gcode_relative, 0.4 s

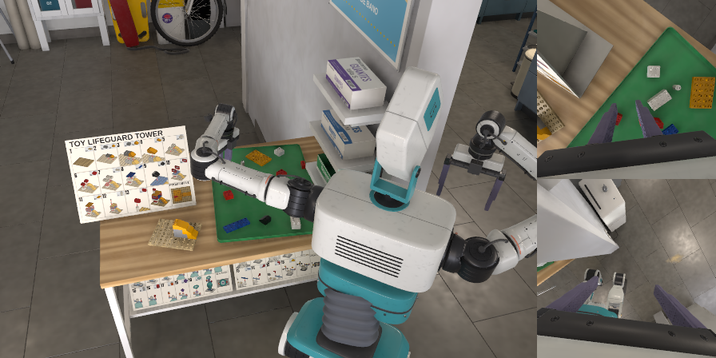R 330 -174 303, 0 0 -100, 0 -100 0, 128. L 332 672 92, 1 8 -100, 100 -9 0, 42. Base. Camera -895 -132 1246, 69 34 -64, 46 -89 2

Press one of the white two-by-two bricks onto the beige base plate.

T2 G91 G1 X75.3 Y48.2 Z-30.8 A1.4 B-0.1 C-7.0 S42.3
